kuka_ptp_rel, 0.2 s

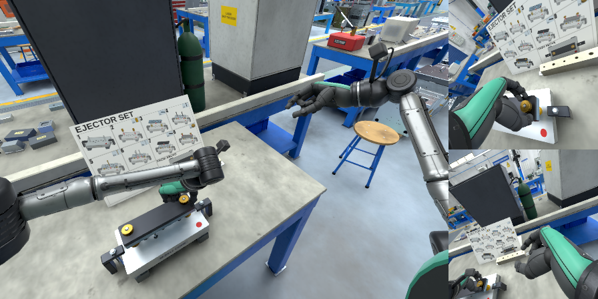R joints 21 44 13 93 88 -76 24, 517 -331 364, 6 84 -54, 100 -8 0, 16, tips 15 25 124, 15 68 125, 6 44 74, -10 40 66, -22 39 60. L joints 75 9 -96 86 44 -101 126, 471 -6 145, 0 -1 -100, -68 -73 0, 37, tips 15 -20 124, 24 -72 125, 6 -72 125, -10 -40 65, -21 -39 59. Torso joints 370. Base. Head -15 39. Camera 94 -24 638, 73 -20 -65, -26 -97 0

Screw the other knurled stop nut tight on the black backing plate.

R: PTP_REL {A1 -0.04, A2 0.01, A3 0.14, A4 -0.18, A5 0.13, A6 -0.07, A7 -0.19}
R: GRIP(15.4)
L: PTP_REL {A1 -0.12, A2 -0.27, A3 0.22, A4 -0.43, A5 0.26, A6 -0.14, A7 0.07}
L: SET_thumb({thumb_x -0.6, thumb_y -2.9, thumb_z -1.0})
L: SET_ring({ring_x 0.0, ring_y 0.0, ring_z 1.1})
SET_base({forward 0.1, left -0.3, turn_left -0.02})
